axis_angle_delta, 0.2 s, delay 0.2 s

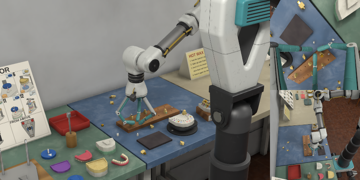R 457 24 26, 0 -1 -100, 96 28 0, 17, tips 0 -15 167, 13 7 167, -13 8 167. Base. Camera -753 878 869, 74 -52 -42, -58 -82 -1

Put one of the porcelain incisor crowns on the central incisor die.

position: -1.4 0.6 -2.9; rotation: 0.00 -0.02 -1.00 25.0; gripper: 1.7; index: 0.0 0.0 0.0; middle: 0.0 -0.1 0.0
base: 0.0 0.0 0.0
